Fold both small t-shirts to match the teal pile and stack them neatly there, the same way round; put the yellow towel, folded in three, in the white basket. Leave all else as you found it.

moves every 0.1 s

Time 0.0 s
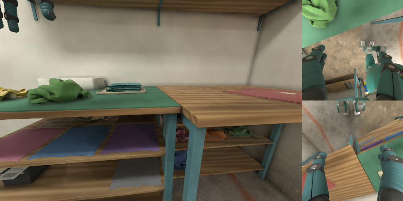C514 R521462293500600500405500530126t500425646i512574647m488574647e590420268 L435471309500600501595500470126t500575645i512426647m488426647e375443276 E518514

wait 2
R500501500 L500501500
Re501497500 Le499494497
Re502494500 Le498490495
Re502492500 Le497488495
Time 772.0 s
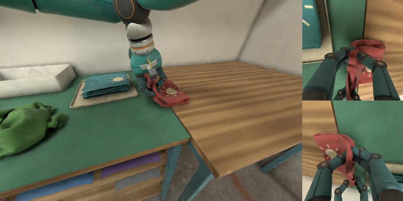C536 R502545329518596523407524473001t500486645i512504646m488504646e556470282 L496545359518596523593476527000t500512645i512499646m488494645e434481292 E506536

hold
hold
hold
L501500500
R502500499 L502500499 B501501500
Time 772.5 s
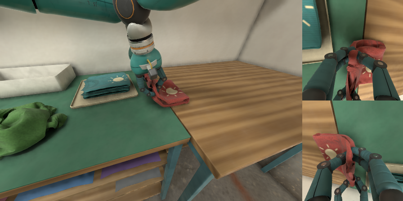C536 R502545329518596523407524473001t500486645i512504646m488504646e556470282 L496545359518596523593476527000t500512645i512499646m488494645e434481292 E506536

R504500497 L504500498 B502503500
R506500497 L505500497 B503505501
R506501496 L506500496 B503507501
R508500495 L508500495 B504509501
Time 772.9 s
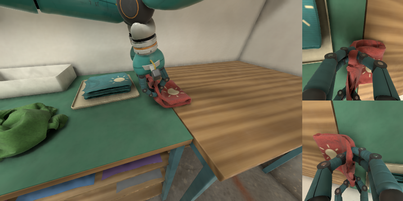C536 R504545327518596523407524473001t500486645i512504646m488504646e558470282 L498545358518596523593476527000t500512645i512499646m488494645e435481292 E506536

R510500494 L511500493 B505510501
R511500493 L512500493 B506511501
R512500492 L513501493 B506512501
R513500492 L514500492500501500500 B507513501
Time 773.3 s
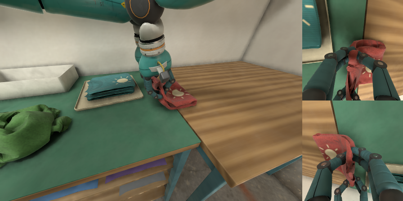C536 R509545324518596523407524473001t500486645i512504646m488504646e564469281 L503545355518596523593476527000t500512645i512499646m488494645e437481292 E506536

R514500491500501500500 L514500491 B507513501
R515500491 L514500491 B508514501
R515500491 L515500491 B508515501
R515500491 L515500491 B508515501
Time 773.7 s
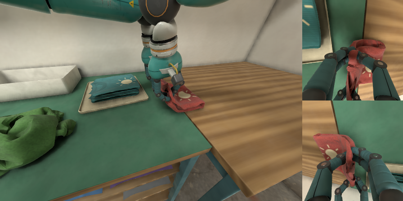C536 R515545321518596523406524474001t500486645i512504646m488504646e571468280 L509545351518596523594476526000t500512645i512499646m488494645e440481292 E506536

R514500490 L515501491 B507514501
R514500490 L515500491 B507513502
R514500491499501500500 L514499491 B507513502
R513500492 L513499492 B507513501
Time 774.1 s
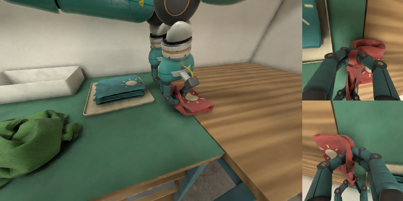C536 R521545317518596523406524475001t500486645i512504646m488504646e578467279 L515545347518596523594476526000t500512645i512499646m488494645e443481292 E506536

R511500493 L512500494 B506512501
R511500493 L511500494500501500500 B505510501
R510500493e509495497 L510500494 B505509501
R508500495 L508500494 B504508500
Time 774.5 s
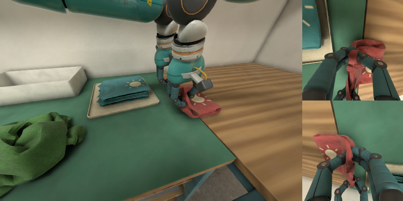C536 R526545314518596523406523475001t500486645i512504646m488504646e583466278 L520545344518596523594476525000t500512645i512499646m488494645e447481291 E506536

R506499497 L506500496 B503506500
R504500497 L504501497 B502504500
R503500497 L503500498 B502503501
L502500499
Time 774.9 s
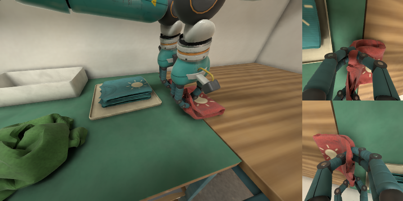C536 R528545312518596523406523475001t500486645i512504646m488504646e585466277 L522545343518596523594476525000t500512645i512499646m488494645e448481291 E506536

R500500500
hold
hold
R500498500 L500498500
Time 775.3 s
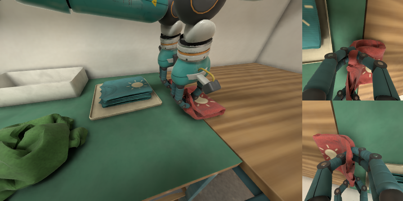C536 R528545312518596523406523475001t500486645i512504646m488504646e585466277 L523545343518596523594477525000t500512645i512499646m488494645e448481291 E506536

Re502501503 L500497501e496501505
R500498500e504504507 Le493504510
Re506509510 Le491509514
Re507509511 L501495501501500500500e490509516
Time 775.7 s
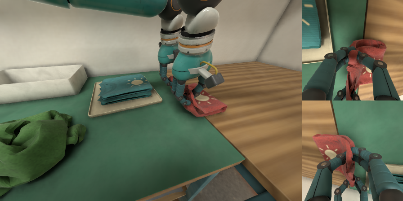C536 R528541312518596522406523475001t500485645i512504646m488504646e587463279 L523541343518596522594477525000t500512645i512499646m488494645e446479295 E506536

Re507511512 Le491512516
Re507514512 L500498500e492514516
R500497501e506514511 Le493514515
Re505514510 L500498500e495514513
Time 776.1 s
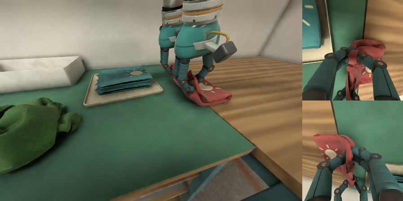C536 R528529313518596522406523475001t500485645i512504646m488504646e590458285 L523529344518596523594476525000t500512645i512499646m488494645e442474302 E506536

R500499500e504513508 L500499500e496514511
R500500500e502512507 Le498512509
R500501500e502510505 L500500500e499510507
Re501508504 L500500501e499507505
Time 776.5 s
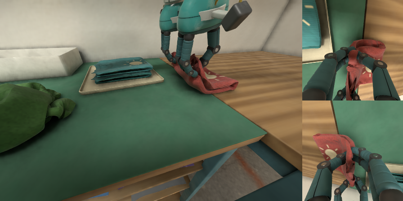C536 R528520314518596523406523475001t500485645i512504646m488504646e591454289 L523520345518596523594476525000t500512645i512499646m488494645e441470307 E506536

R500501500 L500502500e500506503
hold
L500501500
hold
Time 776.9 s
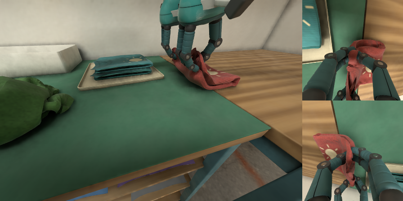C536 R528517315518596523406523475001t500485645i512504646m488504646e591453290 L523517345518596523594476525000t500512645i512499646m488494645e441469308 E506536

hold
hold
hold
R499501503 L499501503
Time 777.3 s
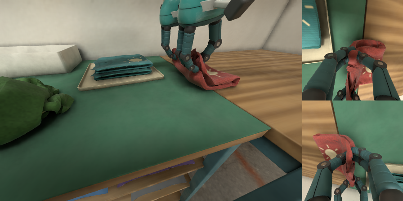C536 R528518315518596523406523475001t500485645i512504646m488504646e591453290 L523518345518596523594476525000t500512645i512499646m488494645e441469308 E506536

R498500506 L498501506
R497500509501500500500 L497500509
R495500511 L495499511501499500500
R494500515502499500500 L493499514502499501500
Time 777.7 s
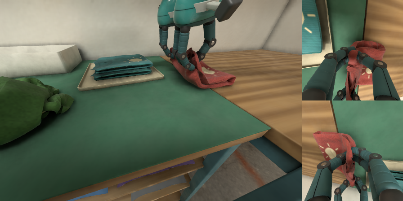C536 R527518319518596524406524475001t500485645i512504646m488504646e590453291 L521517349518595524594476525000t500512645i512499646m488494645e441468308 E506536

R493499517502499501500 L492500517
R493499518502499501500 L492500518502499500500
R492499517 L492499517502499500500
R492499517502499500500 L492499517
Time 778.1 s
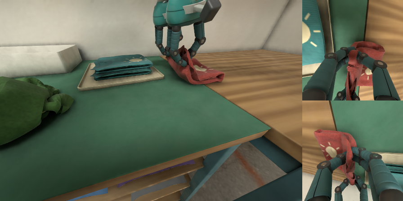C536 R523517327517595526406523474001t500485645i512504646m488504646e586454292 L518517357517595526594477526000t500512645i512499646m488494645e441468308 E506536

R492499517503499500500 L492498518502499501500
R492499517 L492498517
R492499517502500501500 L491499516502499500500
R492498518503499501500 L490499517503499500500
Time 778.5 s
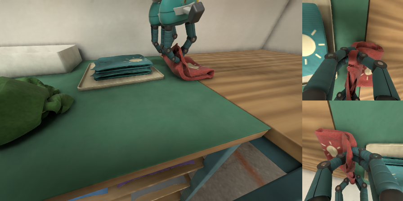C536 R520516334516594529406523474001t500485645i512504646m488504646e582454294 L514516364516594529594476526000t500512645i512499646m488494645e441467308 E506536

R491498518503498500500 L490499518503499500500
R491498518503499500500 L491498518503499500500
R491498518503499500500 L490498519503499500500
R491497518503499500500 L490497518503498500500
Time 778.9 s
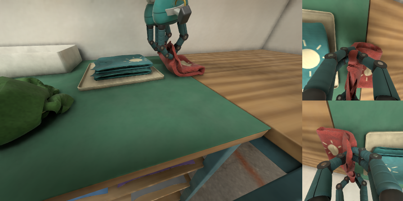C536 R516515342515593533407525473001t500485645i512504646m488504646e577454295 L510515372515593533593475527000t500512645i512499646m488494645e440466309 E506536

R491497517503498500500 L490497517503498500500
R491497515503499500500 L489498515503499500500
R491498513503499500500 L489498513503499500500
R490497511503498500500e488496502 L488497510502498500500
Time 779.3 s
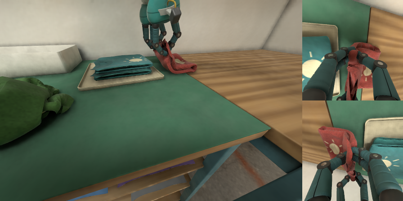C536 R512514348515592537407526473001t500485645i512504646m488504646e572455296 L505514378514592537593474528000t500512645i512499646m488494645e439465309 E506536

R489497508503498499500 L487497508502498500500
R486496505 L485497505502498499500
R484497503501499500500 L483497503
R484496502501498500500 L483496501501499499500
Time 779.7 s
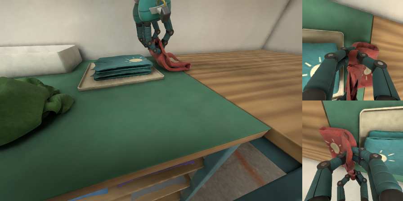C536 R506513351514591540408527471001t500485645i512504646m488504646e566453297 L498513381514591539592473529000t500512645i512499646m488494645e435465308 E506536

R486497500 L485497500
R489498499501499500500 L488498499501499500500
R492498499501499500500 L492498499500499500500
L495499499
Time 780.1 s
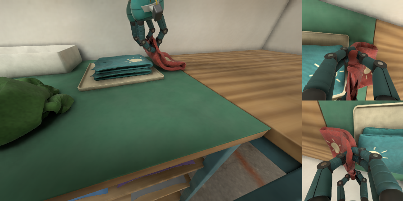C536 R502512351514590541409528470001t500486645i512504646m488504646e562453297 L494512380514591540591472530000t500512645i512499646m488494645e429465308 E506536

R499500500
hold
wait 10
R498499499 L498499500
R496497498 L496498499
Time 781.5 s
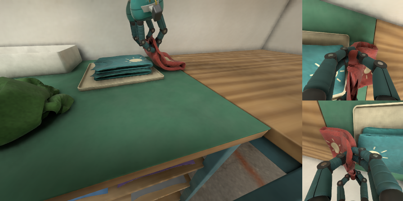C536 R502512350514590541409527470001t500486645i512504646m488504646e562453297 L493512380514591540591473530000t500512645i512499646m488494645e429465308 E506536

R493496497 L493496497
R491495496 L490496496
R488495495 L488495495
R486494495 L486495494
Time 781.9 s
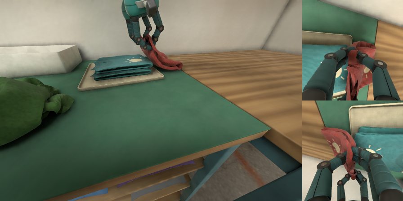C536 R498510349514590541409528470001t500486645i512504646m488504646e559452297 L490510378514591540591472530000t500512645i512499646m488494645e424464307 E506536

R486495494 L486495494
R486496494 L486496494
R486498494 L487497494
R486499494499500500500 L486499494499500500500
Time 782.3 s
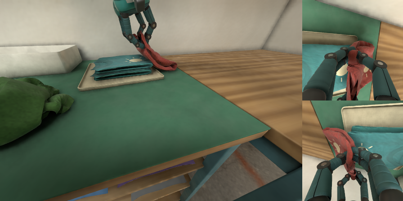C536 R492508346514590541409528470001t500485645i512504646m488504646e554452297 L484508376514590540591472530000t500512645i512499646m488494645e418463305 E506536

R486500494 L485500494
R485500493499500499500 L486501494499500500500
R486501493499500499500 L486501494498500500500
R485501494498500500500 L485502493
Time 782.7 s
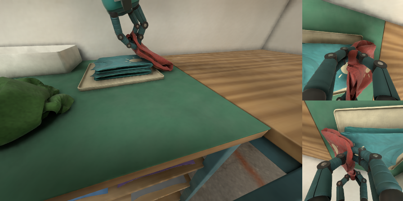C536 R486508343515591539409528470001t500485645i512504646m488504646e548452296 L478508373514591538591473531000t500512645i512499646m488494645e412463303 E506536

R485502494 L485502494498500500500
R485502494499500500500e486497497 L485502494
R486502494499500500500 L486502494498500500500
R486502494498500500500 L486503493
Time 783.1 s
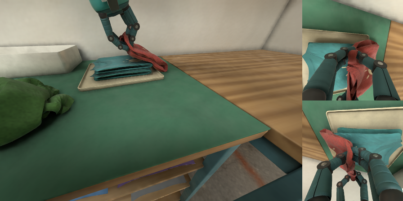C536 R480509341514592537409527469001t500486645i512504646m488504646e542452295 L471509371514592536591474531000t500512645i512499646m488494645e406463300 E506536

R486504494 L486504494498500499500
R486503494499500499500 L485503495498500499500
R486504494499501499500 L486504495
R485505494498501499500 L486505494498500500500
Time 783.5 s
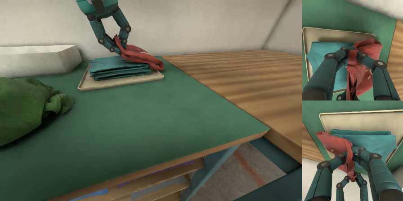C536 R474511338515593535409527469001t500486645i512504646m488504646e535453294 L465511368515593534591474532000t500512645i512499646m488494645e401464298 E506536

R486505495 L487505494498501499500
R487505495499500499500 L486505495
R488506496 L488506495499500499500
R490505496499500500500 L490505496
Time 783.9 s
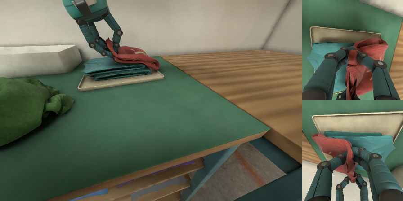C536 R468513336517593533409527469001t500486645i512504646m488504646e528455291 L460513366516593532591473532000t500512645i512499646m488494645e396464295 E506536

R493504497499500500500 L493504497499500500500
R495503498 L495502498499500500500
R497502499 L497501499
hold
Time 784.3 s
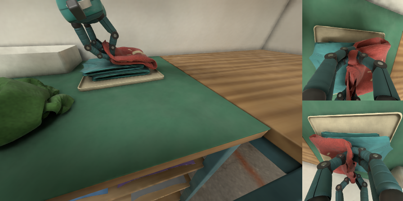C536 R466515335517593532409527469001t500486645i512504646m488504646e526456290 L457515365517594531591473532000t500512645i512499646m488494645e394465293 E506536

hold
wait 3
R499500500 L499500500
R498500499 L498500500
R497500499 L497501499
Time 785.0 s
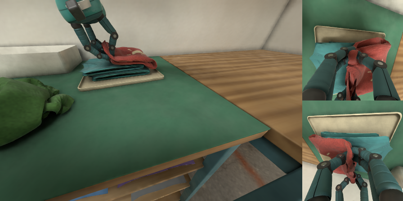C536 R465515335517593532409527468001t500486645i512504646m488504646e525456290 L457515365516594531591473532000t500512645i512499646m488494645e394464293 E506536

R496500498 L496501498
R495500498 L495501498
R495501497 L495501497
R495501497 L495501497
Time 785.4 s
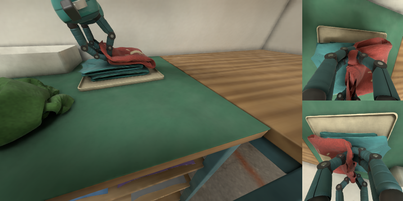C536 R463515334517593532409527469001t500486645i512504646m488504646e523456289 L455515364517594531591473532000t500512645i512499646m488494645e393464292 E506536

R494501498 L494501497
R494501498 L494501498
R494501497 L494501498
R495501498 L495500498
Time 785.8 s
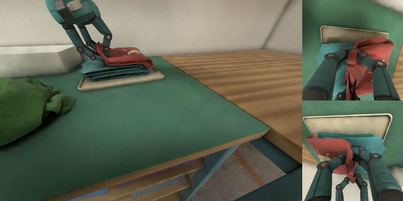C536 R461516333517593532409527469001t500486645i512504646m488504646e521457288 L453516363517594531591473532000t500512645i512499646m488494645e391464291 E506536

R496501498 L496500498
R497500499 L497501498
R498500499 L498501499
hold
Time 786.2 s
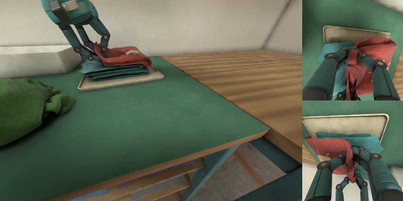C536 R460516333517593532409527469001t500486645i512504646m488504646e520457287 L451516362517594531591473532000t500512645i512499646m488494645e390464290 E506536

hold
hold
R500498500 L500498500
R500496500 L500496500
R499493500 L499493500
